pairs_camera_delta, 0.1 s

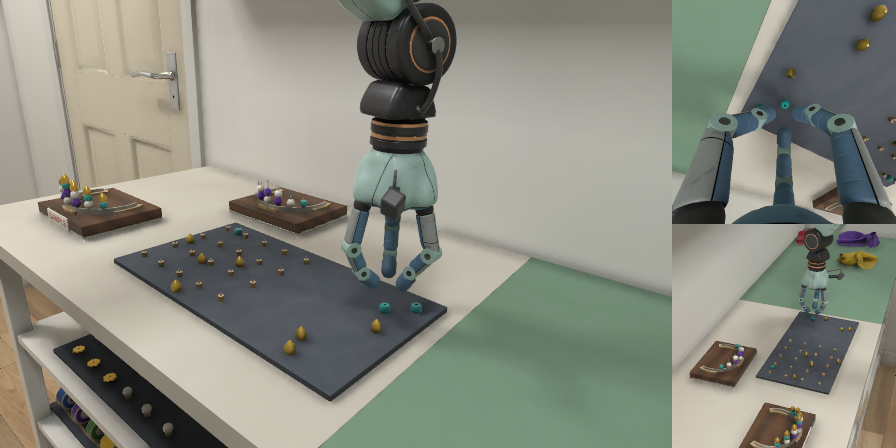R 61 58 552, -3 93 36, -79 -24 57, 23, tips 0 -20 146, 17 10 146, -16 10 146. Base. Camera 303, 4 -94 -35

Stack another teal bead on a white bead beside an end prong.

position x=+1 y=+4 z=-1 rotation rx=+0.1 ry=-0.3 rz=-0.2 index index_x=+0 index_y=+0 index_z=+0 middle middle_x=+0 middle_y=+0 middle_z=+0 | base forward=+0 left=+0 turn_left=+0.0
